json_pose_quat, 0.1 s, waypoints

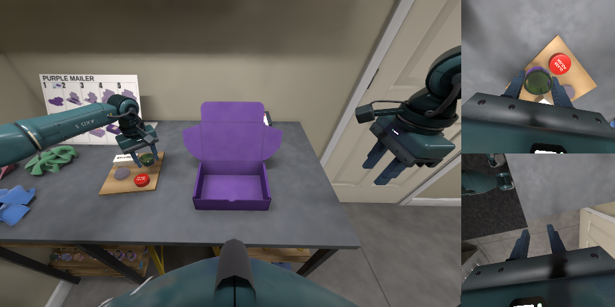R 368 -313 232, 0 -1 -100, 100 0 0, 36. L 549 309 76, -1 0 -100, -64 77 0, 51. Base. Head 1 43. Camera 112 1 520, 73 1 -68, 2 -100 0
{"right": {"position": [0.368, -0.313, 0.232], "rotation": [0.002, 0.707, 0.708, -0.004], "gripper": 0.036}, "left": {"position": [0.549, 0.309, 0.076], "rotation": [0.004, 0.339, -0.941, -0.001], "gripper": 0.051}, "base": [0.000, 0.000, 0.000], "head": [0.017, 0.750]}

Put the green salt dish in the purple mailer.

{"right": {"position": [0.368, -0.313, 0.231], "rotation": [0.004, 0.701, 0.713, -0.001]}, "left": {"position": [0.512, 0.274, 0.094], "rotation": [0.009, 0.293, -0.956, -0.003], "gripper": 0.044}, "head": [0.015, 0.747]}
